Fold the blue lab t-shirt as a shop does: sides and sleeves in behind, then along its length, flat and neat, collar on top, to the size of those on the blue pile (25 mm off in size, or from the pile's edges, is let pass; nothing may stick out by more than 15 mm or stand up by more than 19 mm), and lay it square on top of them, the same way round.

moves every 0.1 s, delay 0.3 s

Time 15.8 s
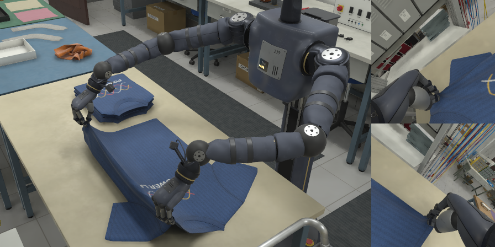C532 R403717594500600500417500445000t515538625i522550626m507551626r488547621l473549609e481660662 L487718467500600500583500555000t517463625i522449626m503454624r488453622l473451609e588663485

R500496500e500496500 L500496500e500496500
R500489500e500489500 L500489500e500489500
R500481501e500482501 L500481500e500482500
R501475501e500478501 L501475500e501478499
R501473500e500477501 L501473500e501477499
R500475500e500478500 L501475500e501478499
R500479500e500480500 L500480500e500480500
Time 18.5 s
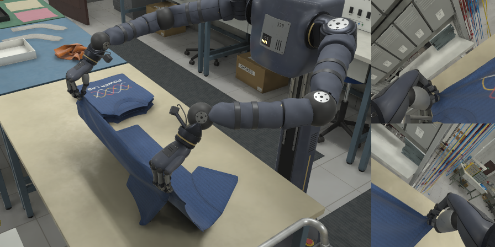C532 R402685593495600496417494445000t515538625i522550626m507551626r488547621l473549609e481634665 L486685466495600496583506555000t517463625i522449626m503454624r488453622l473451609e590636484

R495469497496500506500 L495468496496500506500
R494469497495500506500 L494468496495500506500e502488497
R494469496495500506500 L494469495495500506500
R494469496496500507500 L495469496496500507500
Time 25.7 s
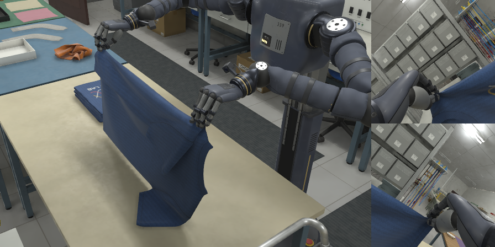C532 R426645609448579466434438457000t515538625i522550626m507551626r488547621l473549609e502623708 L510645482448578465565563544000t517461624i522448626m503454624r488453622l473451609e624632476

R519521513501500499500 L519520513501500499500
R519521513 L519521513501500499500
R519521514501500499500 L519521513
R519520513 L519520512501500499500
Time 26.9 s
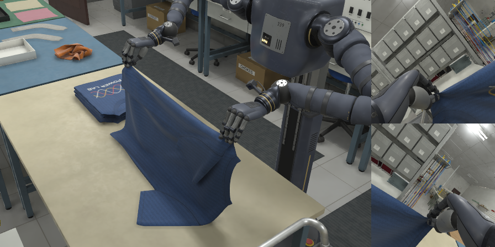C532 R447667623451581468432441456000t515538625i522550626m507551626r488547621l473549609e514611719 L531667496451581467567559545000t517461624i522448626m503454624r488453622l473451609e640637479

hold
hold
hold
hold
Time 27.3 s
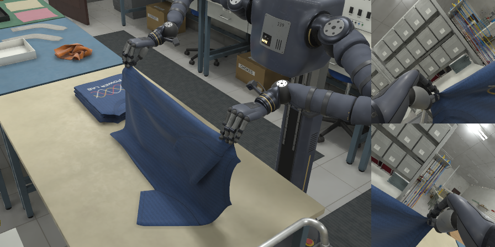C532 R447667623451581468432441456000t515538625i522550626m507551626r488547621l473549609e514611719 L531667496451581467567559545000t517461624i522448626m503454624r488453622l473451609e640637479

hold
hold
hold
hold
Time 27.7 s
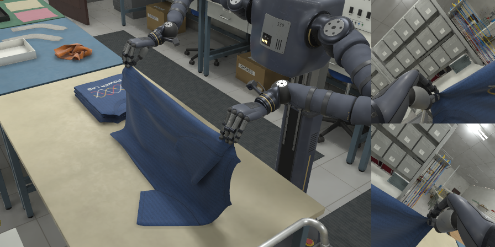C532 R447667623451581468432441456000t515538625i522550626m507551626r488547621l473549609e514611719 L531667496451581467567559545000t517461624i522448626m503454624r488453622l473451609e640637479

hold
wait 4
R503503502500500499500 L503502502500500499500
R506506504 L507506504
R510509507 L510509507501500499500
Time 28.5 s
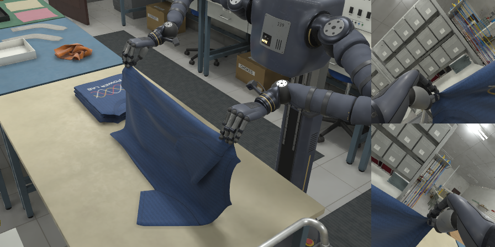C532 R447667623451581468432441456000t515538625i522550626m507551626r488547621l473549609e514611719 L531667496451581467567559545000t517461624i522448626m503454624r488453622l473451609e640637479

R513512509501499499500 L513512509
R515516511501499498500 L516516510501500498500
R517519512501500498500 L518519512502500498500
R519520513502500498500e506498503 L519520513502500498500e508500502
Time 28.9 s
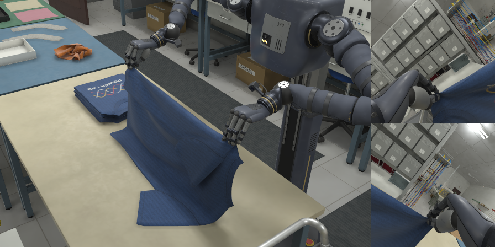C532 R450670625452581468432442455000t515538625i522550626m507551626r488547621l473549609e515610719 L534670498452582468568558545000t517461624i522448626m503454624r488453622l473451609e641638479

R519520513502500498500 L519520513501500498500
R519520513501500498500 L519520512501500498500
R519521513501500498500 L519521513502500497500
R519521513501500498500 L519521512
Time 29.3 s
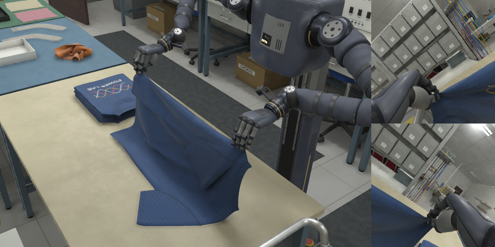C532 R458678630454584470430445454000t515538625i522550626m507551626r488547621l473549609e517608720 L542678503454583469569555546000t517461624i522448626m503454624r488453622l473451609e645639481

R518521513502500498500 L519521512501500498500
R518521512502500498500 L518521512501500497500
R518522512501500498500 L518521513502501497500
R518522512501500498500 L518522512
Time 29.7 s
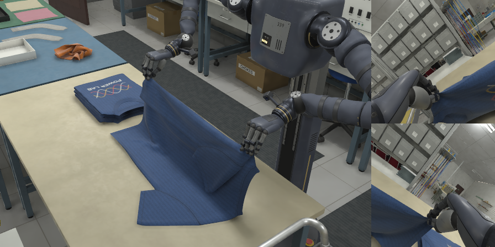C532 R466688636457585471429448453000t515538625i522550626m507551626r488547621l473549609e518607721 L550687509456585471571552547000t517461624i522448626m503454624r488453622l473451609e648641482

R518522512502500497500 L518522512501500498500
R518522513 L518522512502500498500
R517522513501500498500 L518521512502500498500
R518522512501500498500 L518522512501500497500
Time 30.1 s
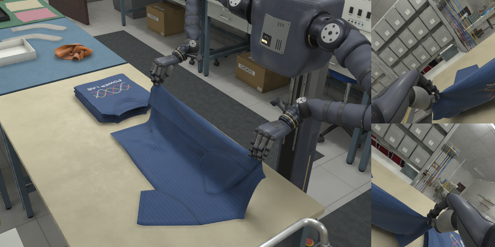C532 R474697641459587473427451452000t515538625i522550626m507551626r488547621l473549609e517608720 L558697514459587473573549548000t517461624i522448626m503454624r488453622l473451609e652643484

R518522511502500498500 L517522512501500498500
R517522512502500498500 L517523511501500498500e500508504
R517522512502500498500 L517523511502500498500
R517523512502500497500 L517522511502500498500
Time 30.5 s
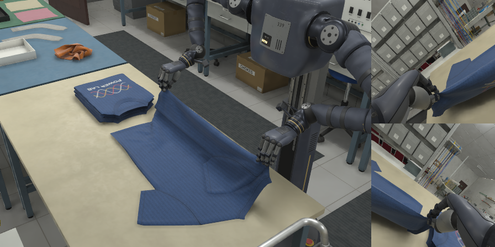C532 R482707646462589474426454451000t515538625i522550626m507551626r488547621l473549609e516612720 L566706519462589475575545549000t517461624i522448626m503454624r488453622l473451609e654646487

R517523511 L517522512501500497500
R516523511501500498500 L517523512501500498500
R517523511 L517524511501500498500
R517523511501500498500 L517523510
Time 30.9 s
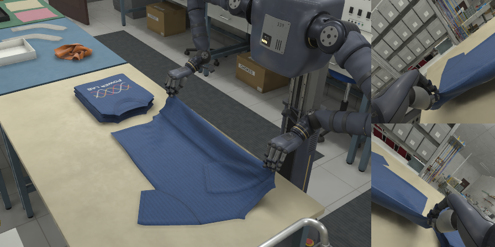C532 R489717652465591477424458450000t515538625i522550626m507551626r488547621l473549609e515617719 L574716524464591477576543550000t517461624i522448626m503454624r488453622l473451609e655650489

R516523512 L516523511501500498500
R517523512502500499500 L517523512
R517522512502500499500 L518521512501500499500
R516518511501500498500 L517518511501500498500e499508506
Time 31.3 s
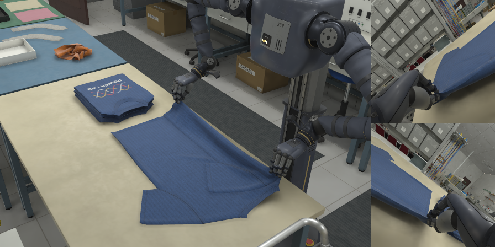C532 R497727656467592477423460450000t515538625i522550626m507551626r488547621l473549609e514624718 L581727529467592478577540550000t517461624i522448626m503454624r488453622l473451609e656654492

R514514509 L514514509
R511510507 L510510506501500499500
R508507505 L508507505
R504503503501500500500 L504503503
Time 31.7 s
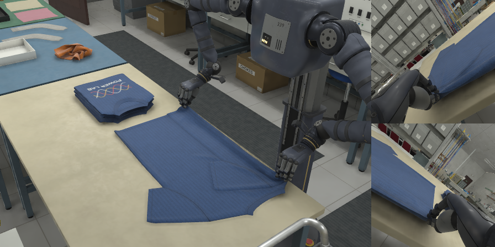C532 R504735661469593479423462449000t515538625i522550626m507551626r488547621l473549609e514631716 L588735534469593479578538551000t517461624i522448626m503454624r488453622l473451609e656659495

L501501501
hold
hold
L500500500
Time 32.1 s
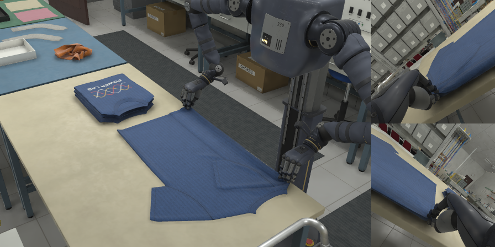C532 R507738663469593479423463449000t515538625i522550626m507551626r488547621l473549609e514634716 L591738536469593480578537551000t517461624i522448626m503454624r488453622l473451609e657660497

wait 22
Lt504460477
Rt505538480i496479490m497490494r500503501l499502500 Lt503465482i497523489m502506496r500498500l499498500
Rt502517492i498496497m497502498r499511501l497509501 Lt500485493i499506497m501495500r499493501l497491501
Rt500493499i499513500m499512500r499517501l499519501 Lt498508500i499489499m501481502r498482501l499482501
Rt501485500i500517500m500517500r500518500l500520500 Lt498515500i499484499m500483501r500481501l500480500
Rt501482500i499520499m500517500r501511499l502512499 Lt498519501i499482499m502483500r501488499
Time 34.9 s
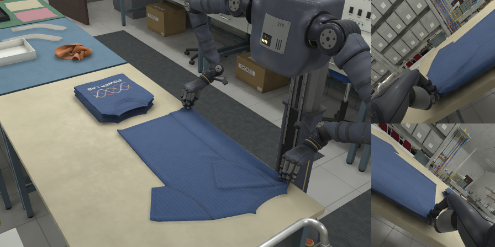C532 R506738663469593479423463449000t515538625i522550626m506551626r487547621l473549609e514634716 L591738536469593480578537551000t517461624i522448626m503454624r488453622l473450609e657660497

Rt500488500i499511499m499510500r501507499l501506499 Lt499512501i500489500m501490500r501492499l501493499
Rt500496500i499503499m500503500 Lt500503500i500497500m501495500
Ri500498500 Li500502500
Rt500501500
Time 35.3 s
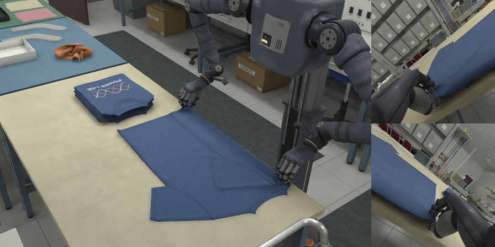C532 R506738663469593479423463449025t515527624i522567626m504567625r487566622l472570610e514634716 L591738536469593480578537551024t515473624i521433625m503435625r487434623l472430610e657660497

Rt500501500
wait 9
R503496501500500499500 L502496501
R505491503 L505491503501499499500
R505484504501500498500 L506484503502499498500
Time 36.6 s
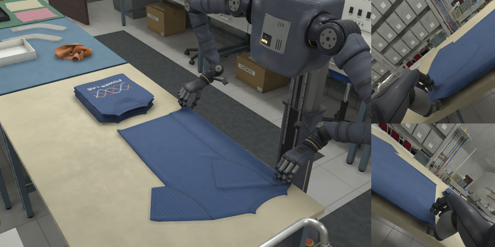C532 R506738663469593479423463449031t515524624i521569625m504570625r488569621l472571609e514634716 L591738536469593480578537551030t515476624i521431625m504430625r487430622l472428609e656660497

R504479503503500497500 L504479502502499497500
R500476500503500495500 L500477500503500496500
R497477498503500495500 L497477499503500495500
R496481497503500496500 L495481497503500495500
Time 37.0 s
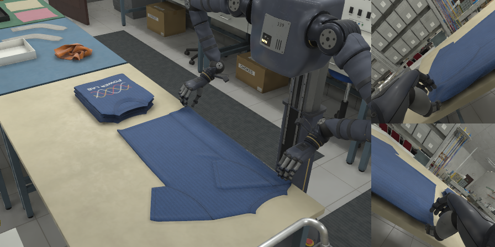C532 R508734664471594480422465449031t515524624i521569625m504570625r488569621l472571609e514630717 L592734537471594481578535552030t515476624i521431625m504430625r487430622l472428609e658658496

R496487497502500497500 L496487497502500497500
R497493498 L497494498
L499498499
L500500500
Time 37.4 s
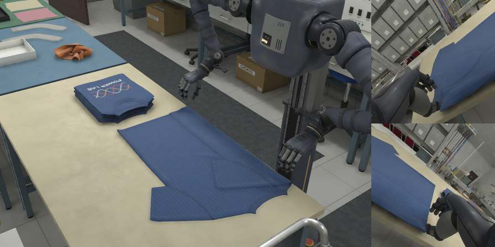C532 R508725664477596485420472447031t515524624i521569625m504570625r488569621l472571609e515618719 L592725537477596485580527554030t515476624i521431625m504430625r487430622l472428609e660652493

hold
L499500500
R497499497500500499500 L494499498501500499500
R492498494501499499500 L487498495
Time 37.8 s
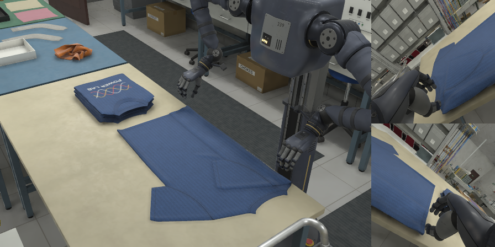C532 R507723663478596485419474447031t515524624i521569625m504570625r488569621l472571609e515615719 L591723536478596485580526554030t515476624i521431625m504430625r487430622l472428609e660651492

R486498491501500499500 L479498492501500499500e489502494
R483498488501500498500 L472497489501500498500e485503493
R478497485502500497500 L464497486501500497500e482504493
R474496483502500497500 L458497484502500497500e479505493
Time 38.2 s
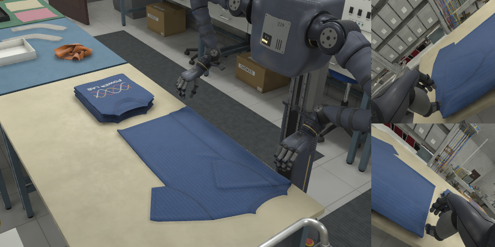C532 R505723662479597486420475446031t515524624i521569625m504570625r488569621l472571609e515615719 L588723535479597486580525554030t515476624i521431625m504430625r487430622l472428609e659651492

R472497481502500497500 L456497483502501498500e476505493
R472497480502500498500 L456497483502501498500e474505493
R472498480502500498500 L455497483502500497500e472506494
R472499481502500497500 L455498483502500497500e471506496
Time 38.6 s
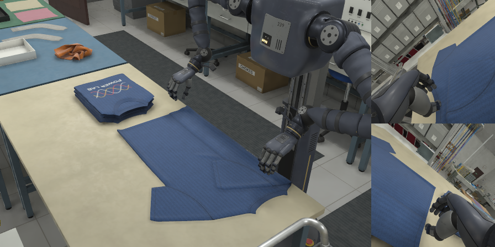C532 R495722655483598488418480446031t515524624i521569625m504570625r488569621l472571609e515614719 L572722529483598489581520554030t515476624i521431625m504430625r487430622l472428609e651653489

R472499481502500497500 L456499483502500497500e470505497
R472499481502500497500 L456499483501500497500e469504497
R471499481502500498500 L456499483501500498500e468503497
R471500480502500498500 L456500483502500498500
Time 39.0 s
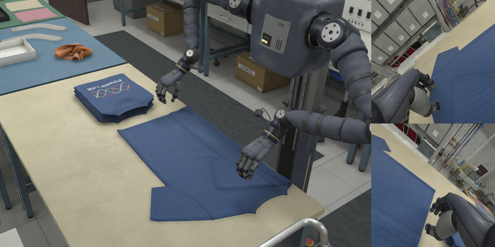C532 R483721647487599491418485445031t515524624i521569625m504570625r488569621l472571609e514617718 L552721522487599492582515554030t515476624i521431625m504430625r487430622l472428609e639655487

R471501480502500497500 L456500482502500498500
R470501480502500497500 L456501483502500498500
R470502480501500498500 L456502483502500498500
R470503480501500498500e484514482 L456503483501500497500e464499504
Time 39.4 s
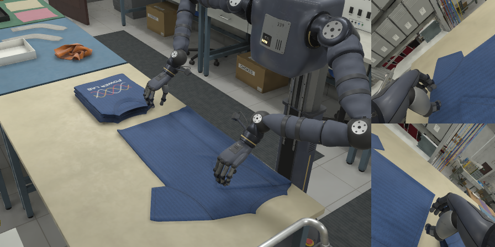C532 R470721638491599494417490445031t515524624i521569625m504570625r488569621l472571609e510623715 L533721515491599494583510555030t515476624i521431625m504430625r487430622l472428609e625657486

R470504480502500498500 L456503483501500497500e463497505
R470504480502500498500 L456504483501500498500e463498507
R471506481502500497500 L457506482502500498500e464499510
R471507481502500497500 L457507482502500498500e463498513
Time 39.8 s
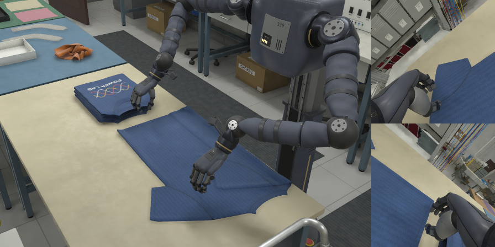C532 R457722630495600496417494444031t515524624i521569625m504570625r488569621l472571609e505630709 L514722507496600497583505555030t515476624i521431625m504430625r487430622l472428609e610658487

R472509481502500498500 L458509482e462499516
R473512481 L460513483500500499500
R478514485 L468517486
R484515489 L476518489
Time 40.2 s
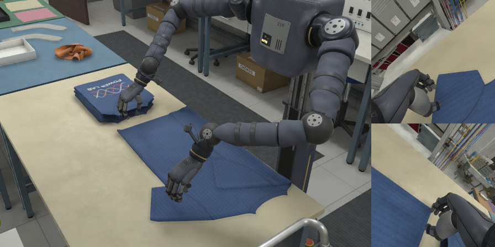C532 R445725622500600499417499444031t515524624i521569625m504570625r488569621l472571609e497635699 L495725500499600500584501555030t515476624i521431625m504430625r487430622l472428609e594657491

R490513493500501500500 L484517492
R494510496 L490512495
R497505498 L495507497
hold
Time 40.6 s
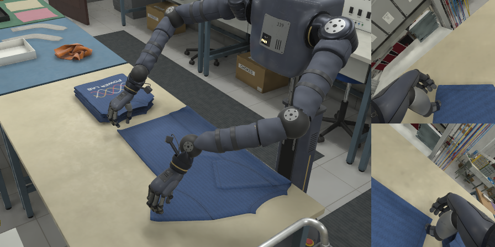C532 R436731616500600500417500444031t515524624i521569625m504570625r488569621l472571609e492640689 L482732495501600500584499555030t515476624i521431625m504430625r487430622l472428609e580657500

hold
hold
hold
hold
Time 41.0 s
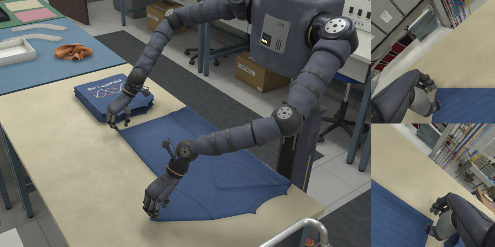C532 R435733615501600500417500445031t515524624i521569625m504570625r488569621l472571609e491642686 L480735493500600500584500555030t515476624i521431625m504430625r487430622l472428609e576658504

R500502500 L500502501
R500505501 L500504502
R501508501 L500506503
R502510501 L500507502
R502511501 L500508503501499500500
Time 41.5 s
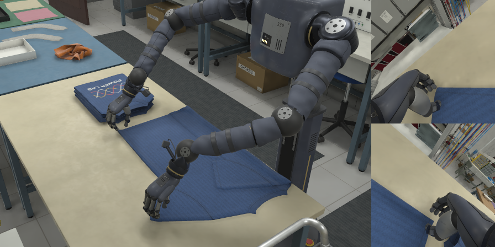C532 R435734615500600500417500445031t515524624i521569625m504570625r488569621l472571609e491642686 L480735494500600500584500555030t515476624i521431625m504430625r487430622l472428609e576658504

R501510501 L500508503
R501508501 L500507503500500500500
R501506500 L500505502
hold
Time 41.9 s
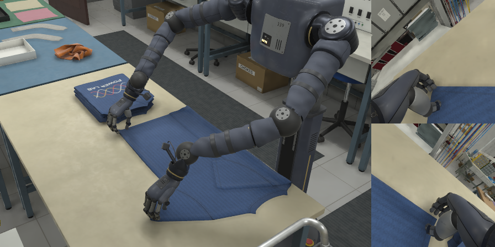C532 R435738615501600500417500445031t515524624i521569625m504570625r488569621l472571609e492645685 L480738495500600501583500556030t515476624i521431625m504430625r487430622l472428609e576660506

hold
hold
R501500500
R501501501 L501502500
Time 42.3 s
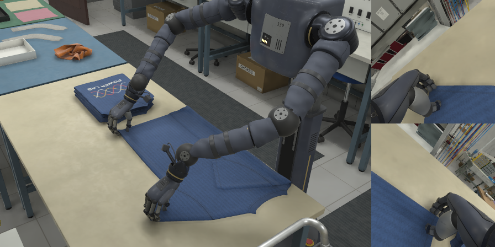C532 R435740615500600500417500445031t515524624i521569625m504570625r488569621l472571609e492646684 L480740496500600500583500555030t515476624i521431625m504430625r487430622l472428609e575661507

R500502501 L500503500
L500503500
R500502499 L500503500
hold
R500502500
R500502500 L500503500i501499500
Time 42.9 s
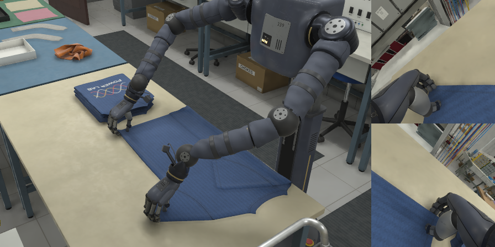C532 R435741616500600500417500445031t515524624i521569625m504570625r488569621l472571609e492646684 L480741496500600500583500555030t515476624i521431625m504430625r487430622l472428609e575661508

hold
R500503500
Li500498501m499500501
Rt500501501 L500504500
R500503500
L501503500
Lm500499500
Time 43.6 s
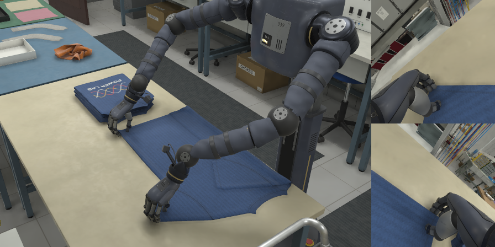C532 R436741616500600500417500445030t515524624i521569625m504570625r488569621l472571609e492647683 L480741495500600500583500555030t515476624i521432625m504431625r487430622l472428609e574661508

L500504500i500498500
Rt501500500 Lm500499500
hold
Rt501499500 Lt500499501
hold
Rt501499500
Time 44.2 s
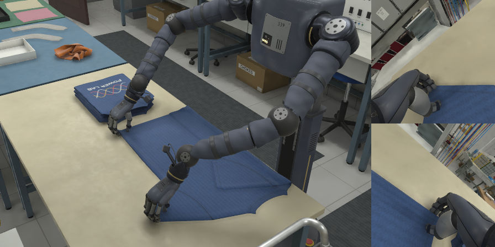C532 R436741616501600500417500445030t515525625i521569625m504570625r488569621l472571609e492647683 L480741496499600500583500555030t515476624i521431625m504431625r487430622l472428609e575661508

Rt501505500i500496500m500495500r500496500l500495500 Lt500493499i500504500m500505500r500506500l500505500
Rt500505500 Lt500493499
Rt500505500i500496500m500495500r500496500l500495500 Lt500493499i500505500m500505500r500506500l500505500
Rt500506500i500496500m500495500r500496500l501495500 Lt500495500i500505500m500505500r500506500l501505500
R499503500i500496500m500495500r500496500l501495500 Li500504500m500505500r500506500l501505500
Rt501506500i500496500m500495500r500496500l500495500 Lt500496500i500505500m500505500r500506500l500505500
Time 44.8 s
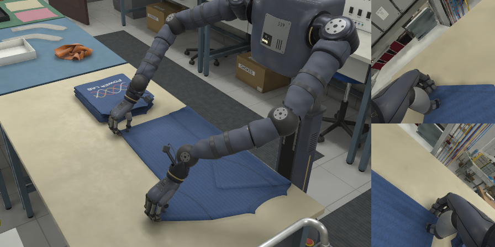C532 R436741616501600500417501445024t515527625i521566625m504565625r488566621l472567609e492647683 L480741496500600500583500555021t515471624i521434625m504435625r487435622l472432609e574661508

Rt500506499i500496500m500495500r500496500l500495500 Lt500495500i500504500m500505500r500506500l500505500
Rt500507499i500496500m500495500r500496500l500495500 Lt500494500i500504500m500505500r500506500l500505500
R499502500i500496500m500495500r500496500l500495500 Lt500494500i500504500m500505500r500506500l500505500
Rt500505500i500495500m500495500r500496500l500495500 Lt501494499i500504500m500505500r500506499l500505500
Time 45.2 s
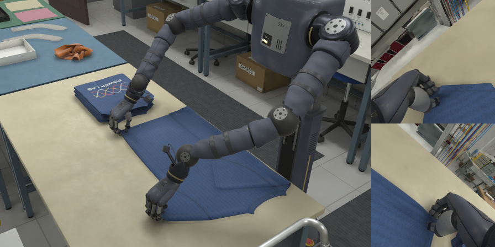C532 R436741616501600500417501445015t515531625i521561625m504560625r488561621l472561609e492647684 L480741496500600500583500555013t515467625i521439625m504441625r487442622l472438609e574661508

R499503499t500505500i500495500m500495500r500496500l500495500 Lt501493499i500504500m500505500r500506499l500505500
Rt500505500i500495500m500494500r500496500l500495500 Lt501493500i500505500m500505500l500505500
Rt500507500i500494500m500494500r500496500l500495500 Li500505500m500505500l500505500
Rt501501499i500494499m500494499r500496500l500496500 L501505500t500493500i500505500m500505500l500505500
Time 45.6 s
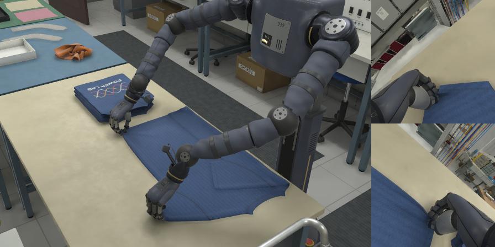C532 R436741616501600500417500445005t515536625i521557626m504554626r488557621l472555609e492647684 L480741496500600500583500555002t514462625i521444625m504446625r487449622l472444609e574661508

Rt501501499i500492498r500496500 L501505500t500495499i500507499
Rt502514496m500496498r500495500 Lt501487496m501503499
Rt504531489i499486494m501492496r500496500 L501504499t503469487i498517493m501508496
Rt506544478i498479489m501489493 Lt506455477i497525489m501511494
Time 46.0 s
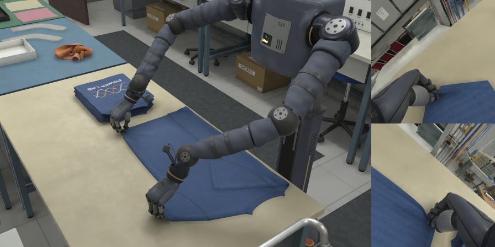C532 R436741615500600500417500445000t514536626i521553626m504550626r488552621l472550609e492647683 L480741496499600500583500555000t514460626i521446627m504452626r487452621l472450609e574661508

Rt507546474i497477488m502487492 Lt508453474i498528486m501511493
Rm500485491 L500504499
L500504500i498524488m500512493
Ri498476488
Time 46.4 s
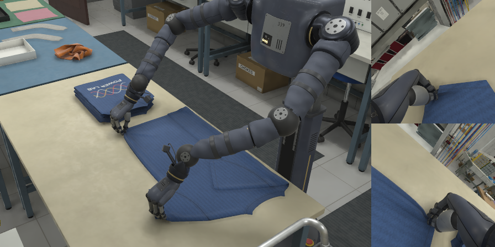C532 R436741616500600500417500445000t514538625i522552626m507551627r488547621l472549609e492647683 L480741496500600500583500555000t514455625i519449626m505453626r487452621l472451609e575661508

Lt507460476
L500504500
hold
hold
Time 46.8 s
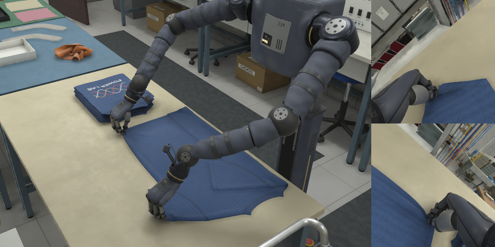C532 R436741615500600500417500445000t514539625i521552626m505551626r488547621l472549609e492647683 L480741496500600500583500555000t514452624i522449626m504453625r487452621l472451609e575661508

R500502501 L501500501
R500500501 L503495502
R500497501 L504488503
R501493501500500501500 L506481503
R501490501 L509475506
R503489502500500501500 L513473508
R504489503499500502500 L516474510499500501500
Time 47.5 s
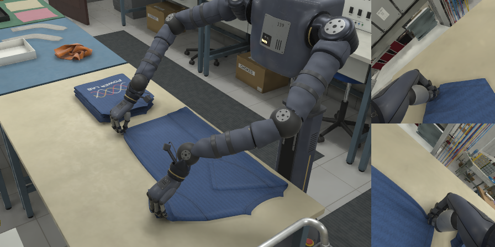C532 R436740616501600500417501445000t514539625i521552626m505551627r488547621l472549609e492646684 L481739496500600500583500555000t514452624i522449626m504452626r487452621l472451609e577661506

R506490504499500502500 L518476512
R508490506498500502500 L519478513499500501500t501504501i499501500m500497500r500497500l500496500e518494485
R509490506498500503500 L519478514499500502500t501505501e517493486
R509491506498500503500 L520478514499500502500t501504500
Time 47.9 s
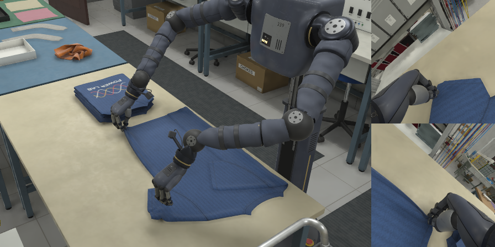C532 R437736616498600499417498445000t514539625i521552626m505551627r488547621l472549609e493644688 L486728499499600499583501555000t514452624i522449626m504453626r487452621l472451609e584659498

R509491506498500503500 L520478514499500501500t500502499i500502499m499499500
R509491506498500503500 L519478513499500501500t500497498i500504499m499500500
R508491506498500504500 L519478512499500502500t501495498
R508491506497500504500 L519478512499500502500t501497499i500503499
